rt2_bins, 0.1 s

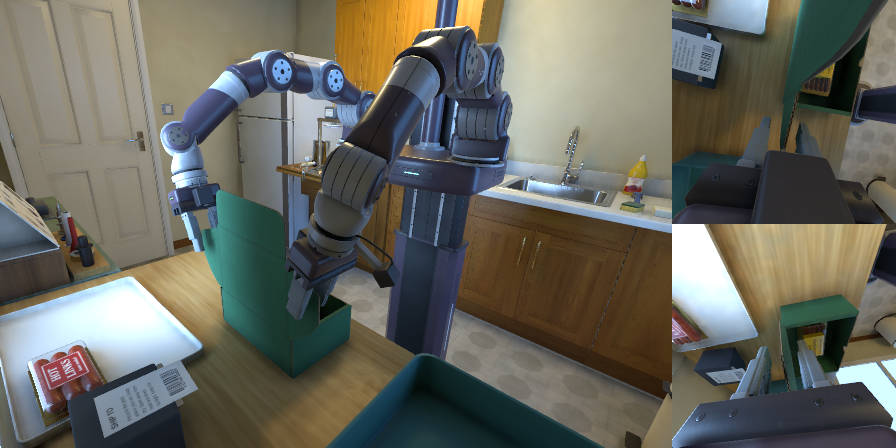R 593 -139 181, -2 38 -92, -100 -1 1, 38. L 590 171 183, 0 -36 -93, -100 -1 1, 38. Base. Camera 881 495 469, -69 -64 -34, -69 72 4

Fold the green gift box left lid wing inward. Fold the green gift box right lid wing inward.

0 128 128 128 128 128 128 152 128 128 128 128 127 128 152 128 128 128
